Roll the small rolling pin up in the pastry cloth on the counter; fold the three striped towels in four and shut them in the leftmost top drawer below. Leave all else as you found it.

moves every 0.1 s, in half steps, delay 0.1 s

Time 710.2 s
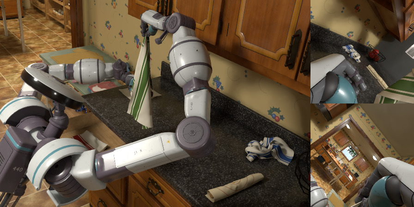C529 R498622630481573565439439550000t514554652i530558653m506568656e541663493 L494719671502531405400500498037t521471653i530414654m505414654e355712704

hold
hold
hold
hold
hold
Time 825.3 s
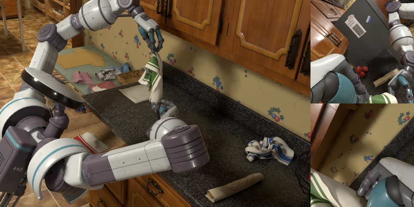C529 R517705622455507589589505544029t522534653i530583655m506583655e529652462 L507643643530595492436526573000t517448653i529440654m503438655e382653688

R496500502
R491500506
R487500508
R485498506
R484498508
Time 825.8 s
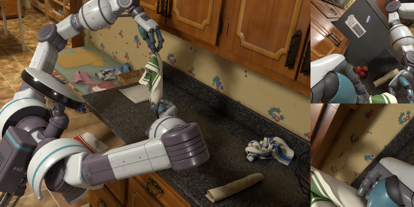C529 R515705623455507589589505544029t522534653i530583655m506583655e529651464 L507643643530595492436526573000t517448653i529440654m503438655e382653688

R483498510
R486500512
R488498513
R488498516
R487500518
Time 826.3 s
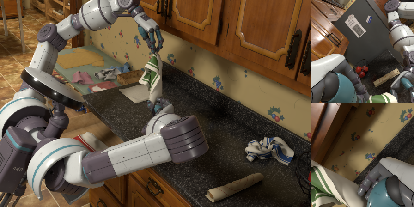C529 R512704625455507589589505544029t522534653i530583655m506583655e528647469 L507643643530595492436526573000t517448653i529440654m503438655e382653688

R487500518
R490500517
R491498516
R491500516
R491500516
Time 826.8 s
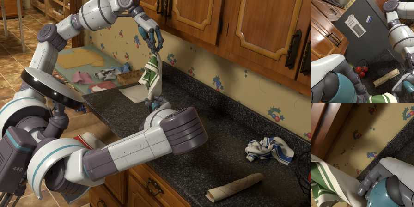C529 R509704630455507589589505544029t522534653i530583655m506583655e528644475 L507643643530595492436526573000t517448653i529440654m503438655e382653688

R493500517
R495498514
R496500512
R498500506
hold
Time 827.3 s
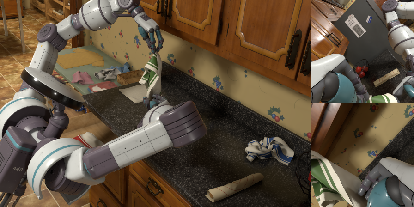C529 R507704633455507589589505544029t522534653i530583655m506583655e528643481 L507643643530595492436526573000t517448653i529440654m503438655e382653688

R500500500
hold
hold
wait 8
R502500494
R504500488
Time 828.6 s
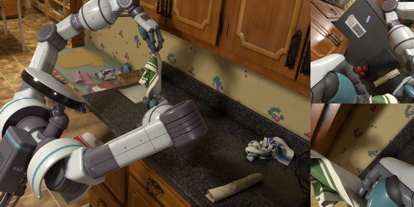C529 R507704634455507589589505544029t522534653i530583655m506583655e528642481 L507643643530595492436526573000t517448653i529440654m503438655e382653688

R506500485
R505500486
R502500487
R501500488
R498500489
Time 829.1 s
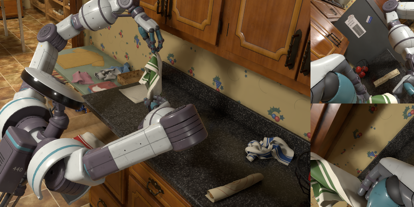C529 R508704630455507589589505544029t522534653i530583655m506583655e528644477 L507643643530595492437526573000t517448653i529440654m503438655e382653688

R497500490
R496500492
R494500495
R490502497
R486502502
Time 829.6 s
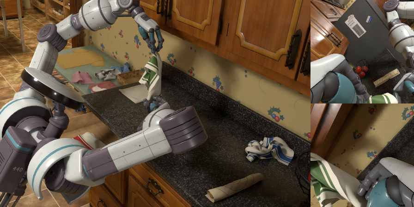C529 R507704628455507589589505544029t522534653i530583655m506583655e527644475 L507643643530595492436526573000t517448653i529440654m503438655e382653688

R488500506
R491500508
R494500508
R494500508
R494500508
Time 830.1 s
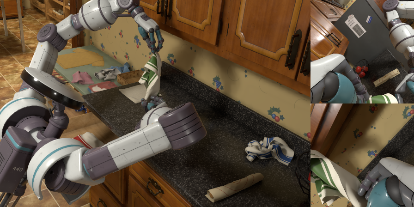C529 R505704629455507589589505544029t522534653i530583655m506583655e527642477 L507643643530595492436526573000t517448653i529440654m503438655e382653688

R494500508
hold
hold
R500500500
hold
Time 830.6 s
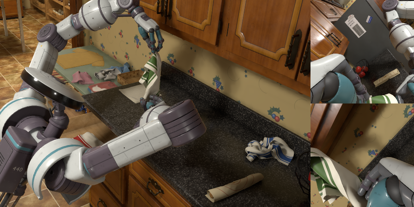C529 R504704631455507589589505544029t522534653i530583655m506583655e527641480 L507643643530595492436526573000t517448653i529440654m503438655e382653688

hold
hold
hold
hold
hold
hold
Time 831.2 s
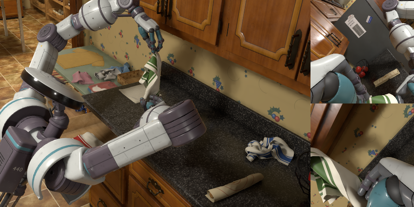C529 R504704631455507589589505544029t522534653i530583655m506583655e527641480 L507643643530595492436526573000t517448653i529440654m503438655e382653688

hold
hold
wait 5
R509500492 L500500500500496500500
R519500481 L500500500500492500500
R526500475 L500498497500490500500
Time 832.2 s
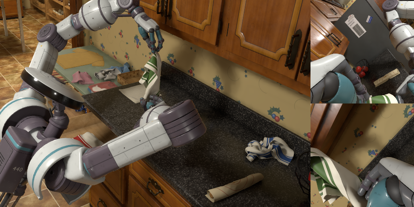C529 R504704631455507589589505544029t522534653i530583655m506583655e527642479 L507643643530595492436526572000t517448653i529440654m503438655e381653688

R527500473 L500498497500490500500
R526502475 L498498499500490500500
R527500477 L500500500500490500500
R523500482 L500500500500488500500
R522500484500498500500 L500500500500486500500
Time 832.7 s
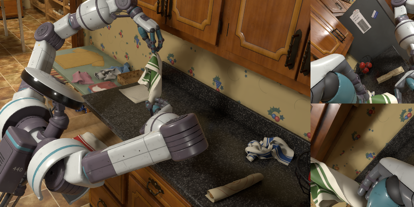C529 R511704624455507589589505544029t522534653i530583655m506583655e528647468 L507643643531595495430526566000t517448653i529440654m504438655e378651687

R522502487 L498498499500484500500
R522500487500496500500 L498500499500482500500
R521500488 L501500498497480500500
R521500488500496500500 L501500498497480500500
R520502490 L501500498497480500500
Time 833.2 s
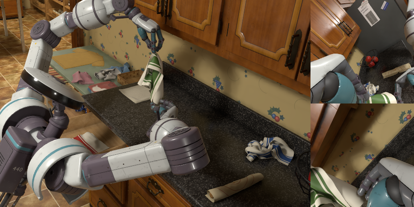C529 R516704621453507588588505547029t522534653i530583655m506583655e529653460 L507643643531595498420526554000t517448653i529440654m504438655e374648686

R521502488500496500500 L501498498500480500500
R520500490500496500500 L501498498500480500500
R520500490500496500500 L502498497497480500500e490486490
R519500491500496500500 L503500500497480500500
R519502494500496500500 L503502500499480502500
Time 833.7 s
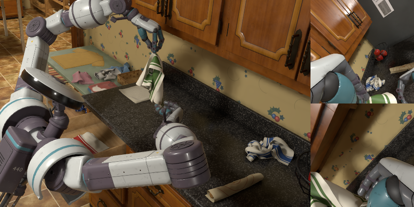C529 R521705618450507587587505549029t522534653i530583655m506583655e530660454 L508643642530595502413527541000t517448653i529440654m504438655e370643683

R518502496500496500500 L501500498500480500500
R516500495 L502498497498480499500
R514498495500496500500 L502498497498482499500
R512500497 L502500497499482502500
R514502498500496500500 L504500498499482502500
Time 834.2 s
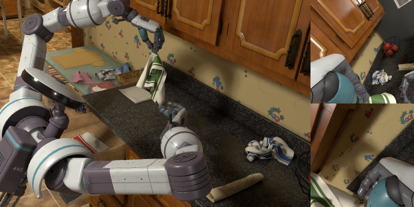C529 R525705617447507585585505552029t522534653i530583655m506583655e532667450 L508643642529596505406527522000t517448653i529440654m504438655e368639679

R514500498 L504500498500482500500
R513502500500498500500 L502498497498484499500
R509500502500498500500 L502498497500486500500
R506502502498496499500 L501500498499486502500
R506500502 L504500498499486502500
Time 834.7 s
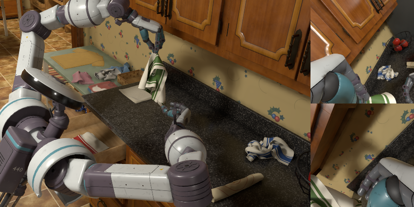C529 R528705616445507583584506555029t522534653i530583655m506583655e533673448 L509643642527596508404527508000t517447653i529440654m504438655e366633675

R506500502500498500500 L504500498500488500500
R506500502 L502500497500490500500
hold
L500500500500496500500
hold
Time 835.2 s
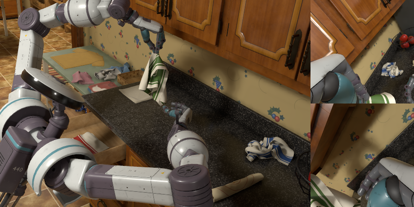C529 R529705617444508582583506556029t522534653i530583655m506583655e534676447 L510643641526596509403526499000t517447653i529440654m504438655e366630671

hold
hold
hold
hold
hold
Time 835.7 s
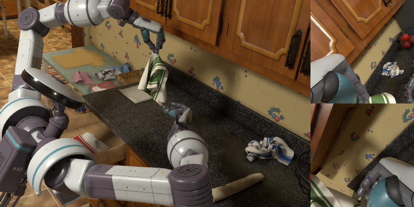C529 R529705617444508582583506556029t522534653i530583655m506583655e534676448 L510643641526596510403526498000t517447653i529440654m504438655e366630671

hold
hold
hold
hold
hold
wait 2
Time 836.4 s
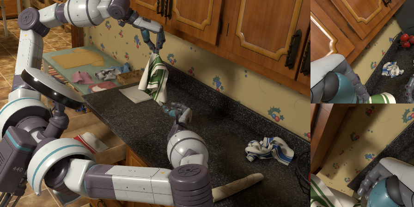C529 R529705617444508582583506556029t522534653i530583655m506583655e534676448 L510643641526596510403526498000t517447653i529440654m504438655e366630671

hold
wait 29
R498500509502492501500
R502500514502488501500
R518504509500490500500
R523504502500492500500
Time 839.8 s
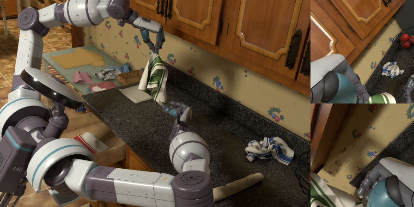C529 R529705619439507579579506561029t522534653i530582655m506583655e537683448 L509643641526596510404526498000t517447653i529440654m504438655e366630671

R518504503500492500500
R509504504500494500500
R510500503501494498500
R512500501e508576503
R514504501502496501500e505562506
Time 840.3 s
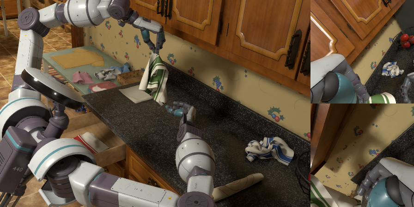C529 R533706619435508575576505565029t522534653i530582655m506583655e540704448 L509643641526596510404526498000t517447653i529440654m504438655e366630671

R512502504502494501500e506546509 Le502502504
R509498504502494501500e504534511
R511508508500492500500
R523502517501484498500e514552535
R532510524500474500500e519552551
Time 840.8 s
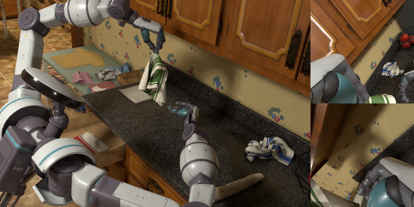C529 R536706621430508571572505570029t522534653i530582655m506583655e542716450 L509643641526596510404526498000t517447653i529440654m504438655e366630671

R537508527502468501500e522536564 L502500501
R536504529503468500500e523520569
R533508532503468500500e525512578
R530508537503468500500e523510584
R521508545503468500500
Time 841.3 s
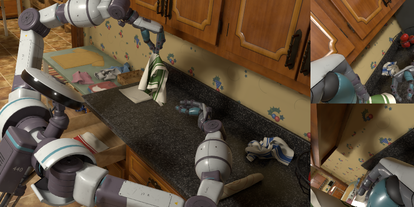C529 R544708627413507550550504587029t522534653i530582655m506583655e548725467 L510643641526596510403526498000t517447653i529440654m504438655e367630671

R512508554501468498500
R502508561501470498500
R497506565503472500500
R492506564503472500500
R491506563501474498500
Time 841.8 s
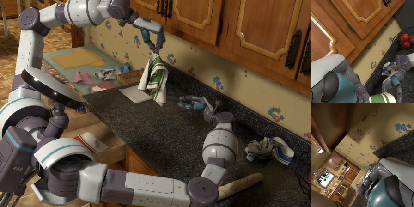C529 R546710639404507527527502596029t522534653i530582655m506583655e552728494 L510643641526596510403526498000t517447653i529440654m504438655e366630671

R488506556501478498500
R488504546501484498500e496476572
R492502524e499474534
R498498506500498500500e501482508
Re500500497
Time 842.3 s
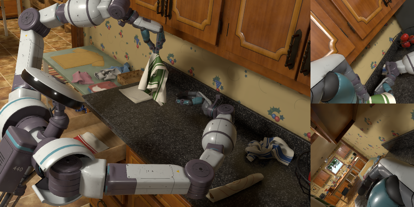C529 R543711651401508510510500600029t522534653i530582655m506583655e552724515 L510643642526596510403526497000t517447653i529440654m504438655e366630671

hold
hold
hold
hold
hold
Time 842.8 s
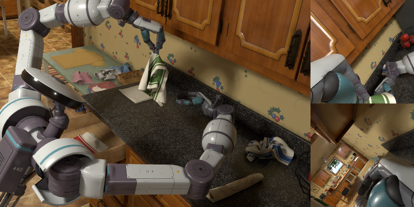C529 R543711651401507510510500599029t522534653i530582655m506583655e552724515 L510643641526596510403526498000t517447653i529440654m504438655e366630671

hold
hold
hold
hold
hold
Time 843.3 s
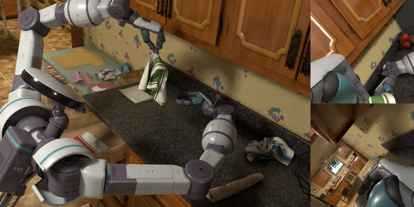C529 R543711651401507510510500599029t522534653i530582655m506583655e552724515 L510643641526596510403526498000t517447653i529440654m504438655e366630671

hold
hold
hold
hold
hold
hold
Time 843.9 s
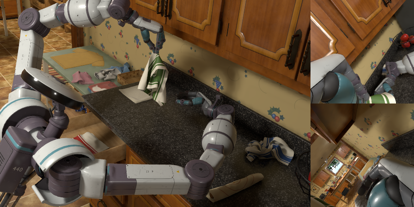C529 R543711651401507510510500599029t522534653i530582655m506583655e552724515 L510643641526596510403526498000t517447653i529440654m504438655e366630671

hold
hold
R501500498500502500500
R504504488500506500500
R507508473500514500500
R509512462500520500500
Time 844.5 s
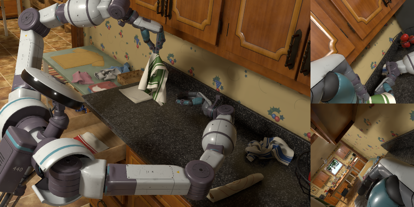C529 R543712650401508512512500599029t522534653i530582655m506583655e552724513 L510643641526596510403526498000t517447653i529440654m504438655e366630671

R504512458500524500500
R494512461500526500500
R489510464500528500500
R477510471500530500500
R467510473500530500500
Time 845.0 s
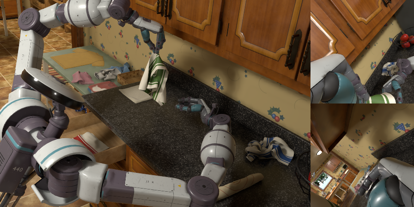C529 R544714642405508530530500595029t522534653i530582655m506583655e552726491 L510643641526596510403526498000t517447653i529440654m504438655e366630672

R458506479500532500500
R456504485500532500500
R458502493500520500500
R462500504
R467500515
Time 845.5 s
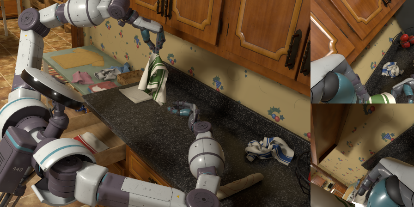C529 R534716637417508555555500583029t522534653i530582655m506583655e549723473 L509643641526596510403526498000t517447653i529440654m504438655e366630672

R467502521
R471500523
R469498525
R474496525
R477498525
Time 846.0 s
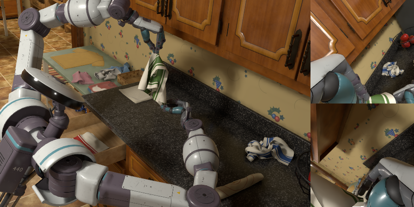C529 R526716642417508555555500583029t522534653i530582655m506583655e550722477 L510643641526596510403526498000t517447653i529440654m504438655e366630671

R488500516
hold
hold
hold
R500498500
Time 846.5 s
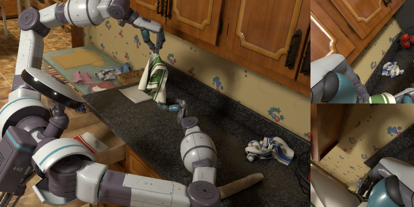C529 R523716646417508555555501583029t522534653i530582655m506583655e551721480 L510643641526596510403526498000t517447653i529440654m504438655e366630671

hold
hold
R499498502
hold
hold
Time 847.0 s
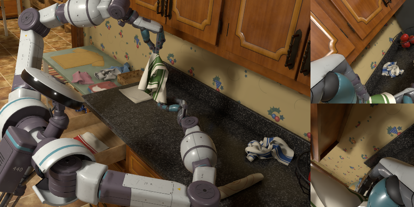C529 R523716646417508555555500583029t522534653i530582655m506583655e551720480 L510643641526596510403526498000t517447653i529440654m504438655e366630672

hold
hold
hold
hold
hold
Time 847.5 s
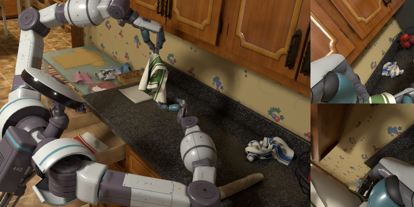C529 R523715646417508555555500583029t522534653i530582655m506583655e551720481 L510643641526596510403526498000t517447653i529440654m504438655e366630671

hold
hold
hold
hold
hold
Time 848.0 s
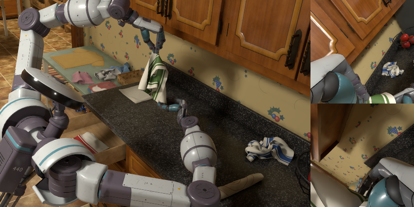C529 R523715646417508555555500583029t522534653i530582655m506583655e551720481 L510643641526596510403526498000t517447653i529440654m504438655e366630671

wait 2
R495500504
R490498507t500502500i500497500m500498500
Rt500505500i500493500m500495500
Rm500495500
Rt499505500i500493500m500495500
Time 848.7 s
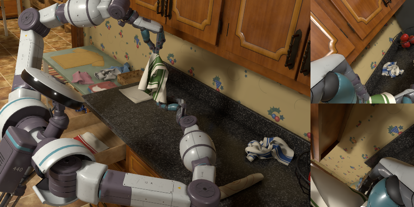C529 R521715647417508555555500583024t522535653i530580655m506581655e551720481 L510643641526596510403526498000t517447653i529440654m504438655e366630671

R500500500t499505500i500493500m500495500
Rt500505500i500493500m500495500
Rt500505500i500493499m500494500
Rt500505500i500493499m500494500
Rt500505500i500493500m500494500
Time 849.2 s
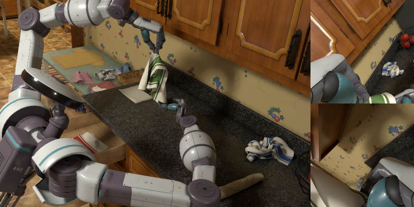C529 R521715647417508555555500583007t521543653i530569655m506572655e551720481 L510643641526596510403526498000t517447653i529440654m504438655e366630671

Rt500505500m500494500
Rt500506500i500495500m500494500
Rt500507500m500494500
Rt501508499
Rt501512496i499492497m500496498
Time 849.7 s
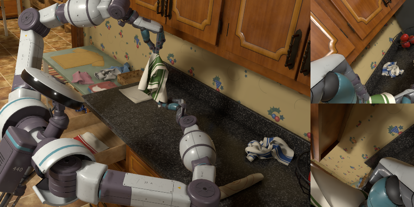C529 R521715647417508555555500583000t521546655i530564655m506564655e551720482 L510643641526596510403526498000t517447653i529440654m504438655e366630671

Rt503525491i499485494m501492495
Rt505536485i498478490m501488493
Rt505539483i498477489m502488493
hold
hold
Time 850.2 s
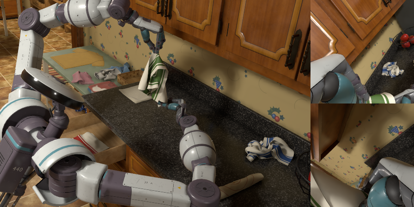C529 R521715647417508555555500583000t521548654i531562655m505562655e551720482 L510643641526596510403526498000t517447653i529440654m504438655e366630671

hold
hold
hold
hold
hold
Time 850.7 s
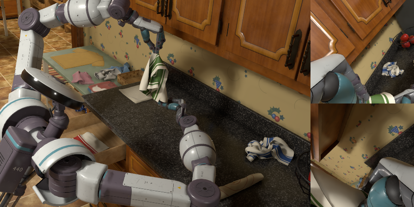C529 R521715647417508555555500583000t522549654i531561655m508563655e551720482 L510643641526596510403526498000t517447653i529440654m504438655e366630672

hold
hold
hold
hold
hold
